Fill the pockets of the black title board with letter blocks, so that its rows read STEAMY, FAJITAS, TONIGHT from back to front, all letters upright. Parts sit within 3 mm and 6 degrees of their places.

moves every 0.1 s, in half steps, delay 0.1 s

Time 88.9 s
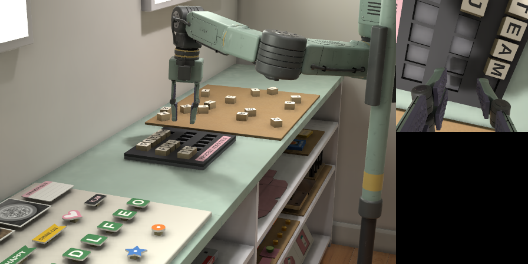C518 R490621665495600497400495505035e541567588

R537500637504448498500
R537500635504448500500
R537500635504448500500
R537502637504448498500
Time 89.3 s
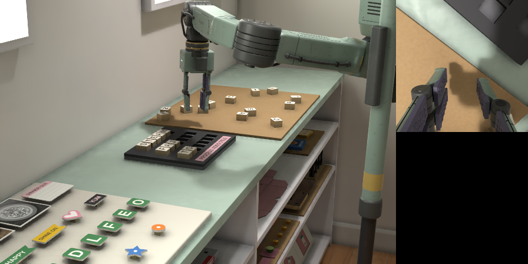C518 R498621693497600497405496468035e530564607

R537506635504450498500e468506611
R535512631504450498500e476508609
R531514615504456500500
R528514599504462500500
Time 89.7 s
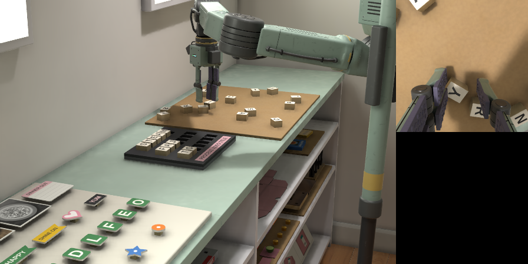C518 R505622721500600499423499436035e523564630

R518512570502472500500
R511510546502482500500
R505506524502490500500
hold
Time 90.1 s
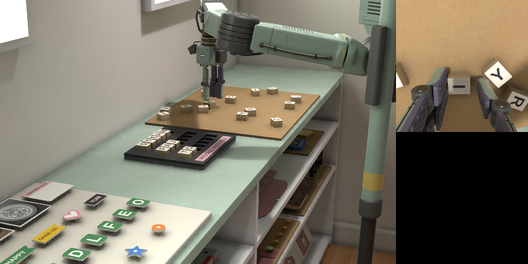C518 R509625734500600499435499424035e522564645

R500500502
hold
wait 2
R500514500
R500528500
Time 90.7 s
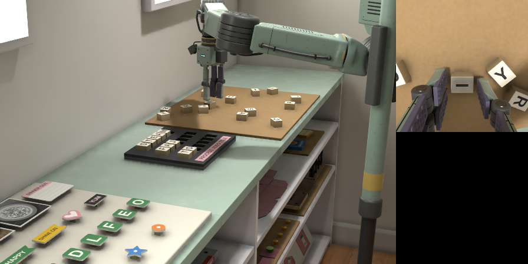C518 R509625735500600500436500423035e522565645

R500530498
R500518498500500500465
R500506500
hold
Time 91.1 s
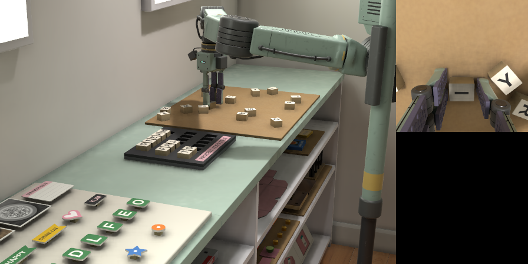C518 R509630734500600500436500423035e522567645

hold
hold
R500500500
hold
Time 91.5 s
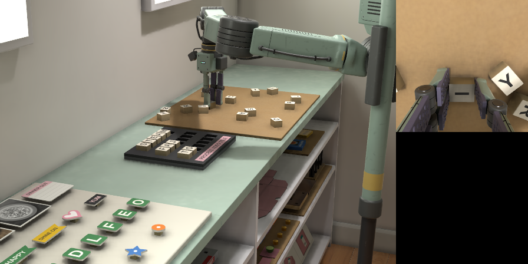C518 R509630735500600500436500423030e522567645

hold
R500498500
R500482500
R498464498
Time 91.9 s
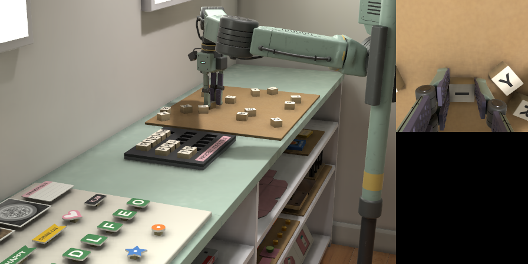C518 R509630735500600500436500423029e522567645

R496456488500494500500
R493460470500482500500
R485468442500466500500
R476478415500450500500
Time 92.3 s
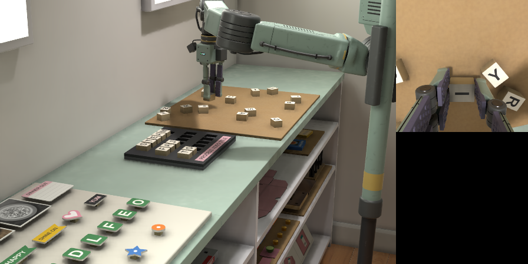C518 R508622732500600500441500420029e522563643

R472490395500436498500
R469498381500426498500
R467500373498424498500
R465500371498422500500
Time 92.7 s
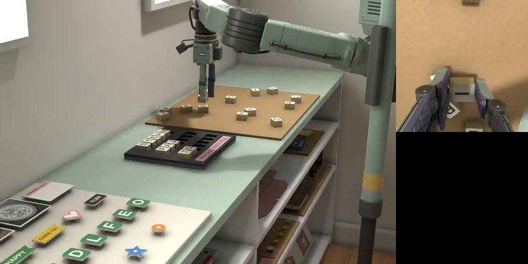C518 R503619711500600501480501402029e525559623

R465500371498422500500
R465500371500422500500e544494409
R467502371500422498500e548498413
R467506375500424498500e550494423
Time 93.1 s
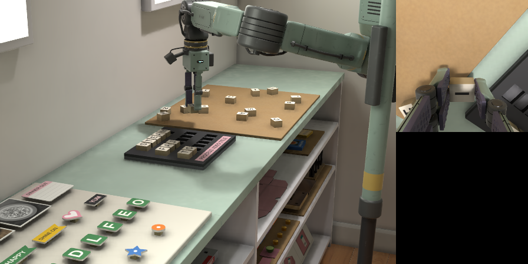C518 R496619684500600500536501407029e534557602

R467510377498424500500e550494431
R469512385498430500500
R474514401498440500500
R480514420498452500500
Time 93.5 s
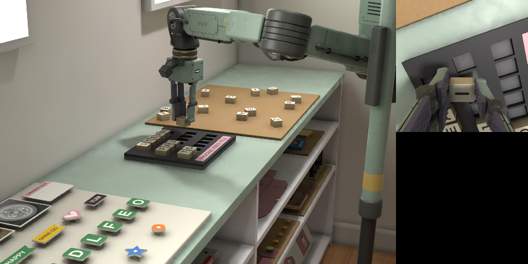C518 R489621659500600500579500439029e544556587

R485512444498466500500
R491508466500480500500
R496504486500492500500
hold
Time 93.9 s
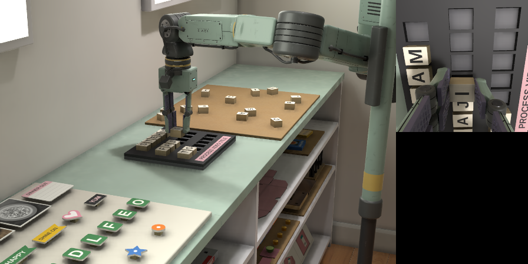C518 R486623646500600500592500461029e549557582

hold
hold
R500512502500498500500
R500526502
R500526500
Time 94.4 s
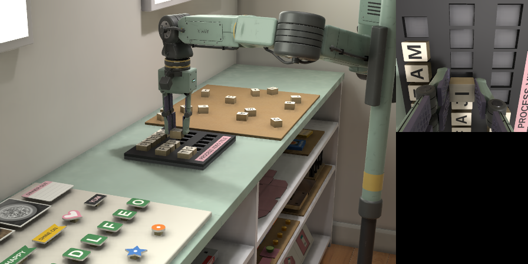C518 R486624646500600500593500463029e549557582

R500516498
R500510500
R500512500
hold
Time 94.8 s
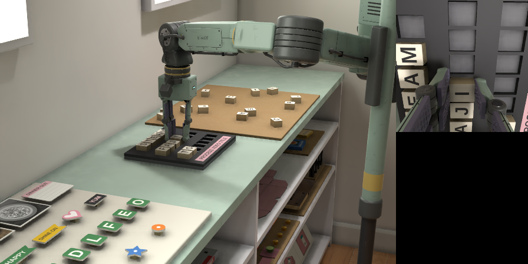C518 R486628646500600500593500463029e549559582

hold
hold
R500502500500500500510
hold
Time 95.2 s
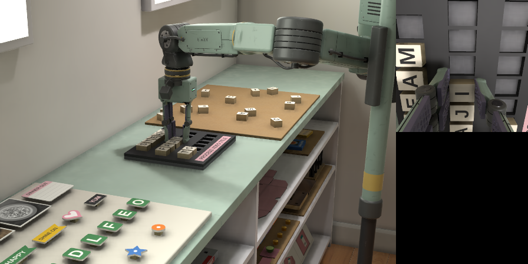C518 R486629646500600500593500463029e549559582

hold
hold
R500492500
R500478500
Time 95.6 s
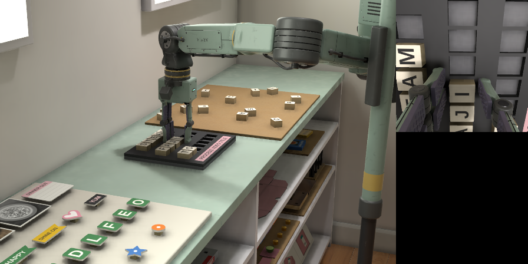C518 R486630646500600500593500463039e549559582

R504466506500504500500
R510464518500508500500
R521468540500518500500
R537478567500530500500
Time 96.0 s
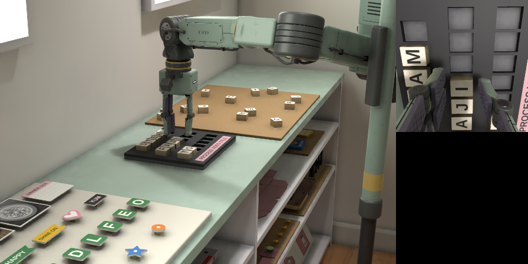C518 R486624647500600500592500461039e549556582

R550486593500540500500
R560494609500548500500
R565498617500552500500
R569500624500554500500e453506563
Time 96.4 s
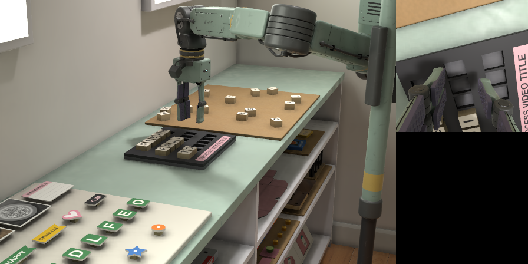C518 R496621665500600500578500438039e544554589

R567500622500554500500
R567500624502556498500
R567500622502556498500
R567500622500554500500
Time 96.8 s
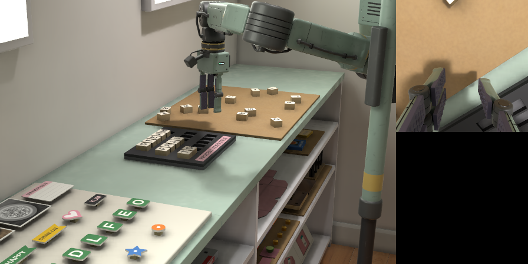C518 R510620690500600500548500412039e534555604

R567500622500554500500
R567500622502554500500
R565500619502554500500
R565500619502554500500
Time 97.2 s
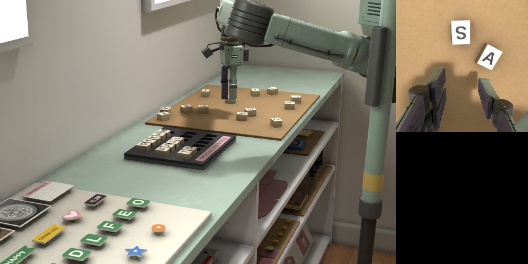C518 R524621716500600499511499401039e526555626

R565500619500554500500e489520624
R567500622502554500500e499520628
R567502620502552500500
R567504624502554500500
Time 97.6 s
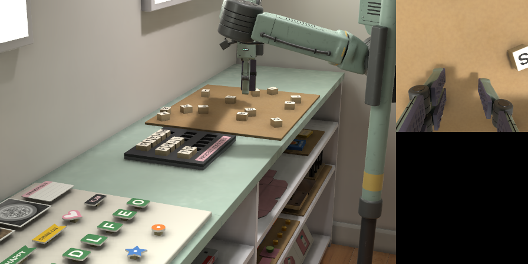C518 R537621741500600499472499404039e524558652

R565508621502554500500
R563512615502552500500
R558512601502546500500
R548514587502538500500
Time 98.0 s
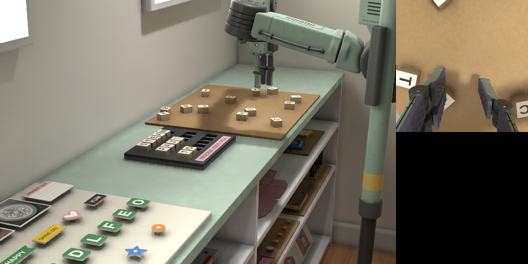C518 R551622766500600499438499422039e530561678

R531514563502526500500
R521510542502518500500
R510504522502510500500
hold
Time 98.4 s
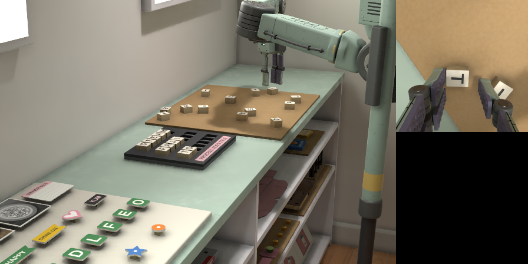C518 R559625780500600499422500437039e537564693

hold
hold
hold
R500516500
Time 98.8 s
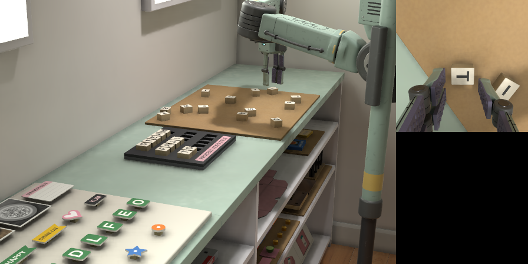C518 R559625781500600500421500439039e537564693

R500530500
R500530500
R498518500500500500461
hold
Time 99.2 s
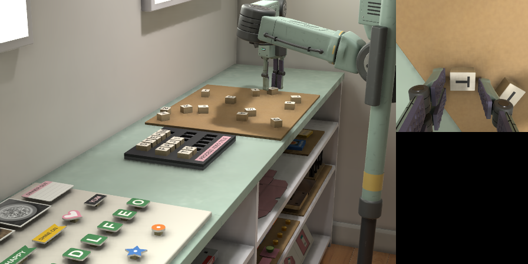C518 R559629781500600500421500438039e537566694

R500502500
hold
hold
hold
